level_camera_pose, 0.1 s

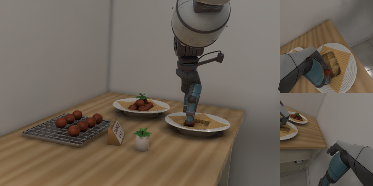R 574 243 1288, 0 100 0, -50 0 86, 119, tips 21 -14 152, 30 130 154, 6 130 155. L 183 338 1182, -6 94 -34, -18 -35 -92, 14, tips 22 -34 153, 23 -81 154, 9 -55 86. Base. Camera 384, 1 22 98, 100 -6 0
R644561572500600500450500586119t500500500i500500500m500500500 L546585546494594466482465408014t500500500i500500500m500500500 B500500500

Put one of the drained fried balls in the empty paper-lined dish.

L546586545494594466482465408010t500498499i500502499
